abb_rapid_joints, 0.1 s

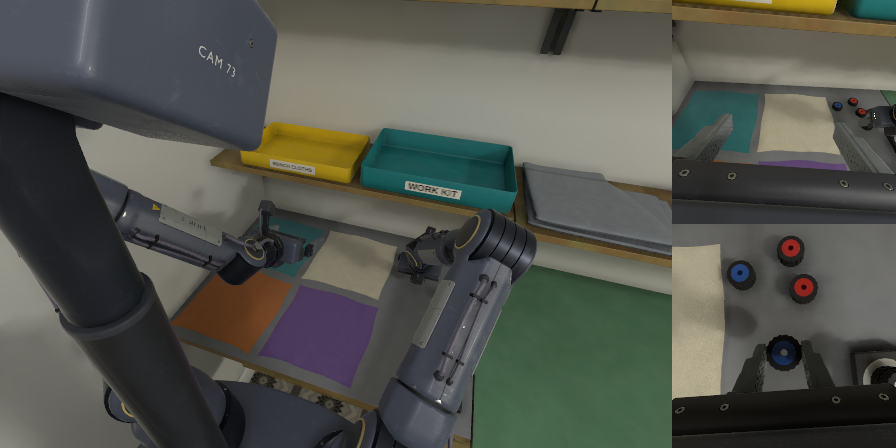R joints 2 52 4 86 -62 23 49, 640 -187 56, 47 0 -88, 0 -100 -1, 37. L joints -35 10 -4 139 -126 41 130, 452 105 283, 90 -6 -44, -7 -100 0, 110. Torso joints 468. Base. Camera -117 -180 819, 74 24 -62, 32 -95 1
T_ROB_R: MoveAbsJ [2.4,52.4,4.4,86.4,-62.4,23.4,49.3], vmax, fine, tool0;
T_ROB_R: g_MoveTo 36.5;
T_ROB_L: MoveAbsJ [-34.7,9.7,-4.3,138.5,-126.3,40.8,130.3], vmax, fine, tool0;
T_ROB_L: g_MoveTo 110.0;
Set_torso [467.6];
Set_base [0.0,0.0,0.0];

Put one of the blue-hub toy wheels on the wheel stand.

T_ROB_R: MoveAbsJ [6.0,46.1,6.0,92.4,-62.5,23.0,47.2], vmax, fine, tool0;
T_ROB_R: g_MoveTo 27.9;
T_ROB_L: MoveAbsJ [-34.7,9.6,-4.3,138.4,-126.0,40.7,129.9], vmax, fine, tool0;
Set_torso [466.7];
